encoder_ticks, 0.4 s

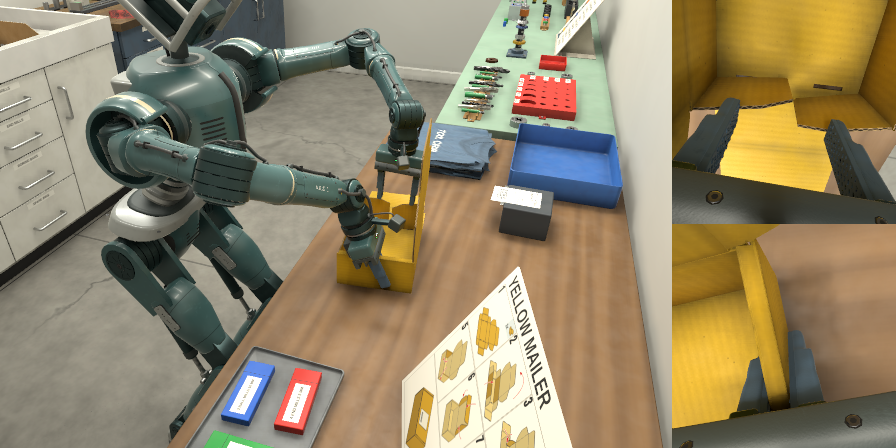R joints 102 27 -123 101 69 -53 78, 525 -103 27, 41 5 -91, 12 -99 0, 9. L joints 102 31 -110 91 103 -78 -31, 483 136 88, -5 -1 -100, -100 -3 5, 68. Torso joints 316. Base. Camera 737 -983 746, -29 79 -54, 94 34 0
3208,2350,644,3197,2829,1450,2934,9,3207,2403,801,3089,3216,1162,1691,68,316,0,0,2048

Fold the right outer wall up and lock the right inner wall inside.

3167,2340,626,3199,2706,1463,3022,8,3194,2395,799,3070,3226,1160,1675,68,315,0,0,2048
